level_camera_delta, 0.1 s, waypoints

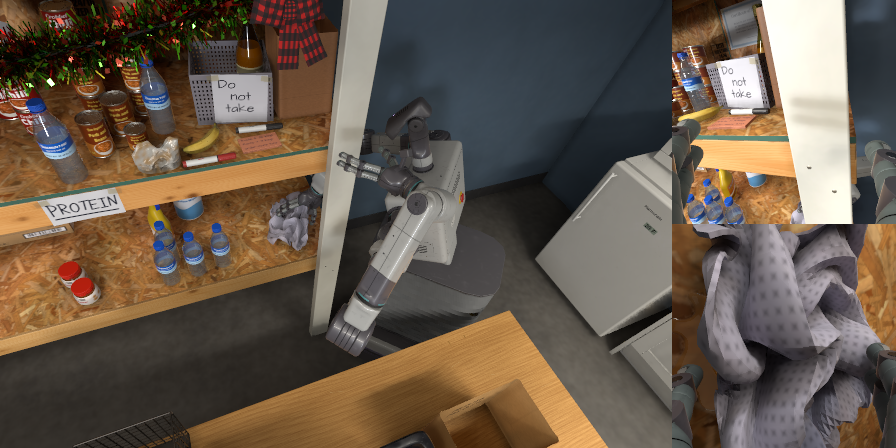R -43 1200 1039, -45 89 -6, -89 -45 -8, 126, tips 0 -75 146, 12 73 147, -12 74 147. L 135 644 780, -65 7 75, 75 23 63, 126, tips 0 75 145, 12 -74 147, -12 -74 147. Camera 1937, 7 76 64, 100 -10 0

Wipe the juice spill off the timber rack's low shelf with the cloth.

R502504498500499498489t500500500i500497500m500490503 L500500500500500500500
